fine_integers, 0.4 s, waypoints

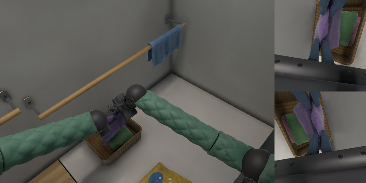R 858 268 204, 34 48 -81, 76 38 54, 7. L 823 337 203, 59 -2 -81, -76 -37 -54, 8. Base. Camera 130 243 1037, 71 -9 -70, -21 -97 -10
85771,26754,20432,14396,25528,9437,748,82320,33735,20277,-22391,15255,-7392,809,0,0,0

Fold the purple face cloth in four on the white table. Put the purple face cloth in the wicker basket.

89178,29237,19762,14223,25539,9453,443,85352,36025,19517,-22424,15121,-7369,548,0,-1,-1
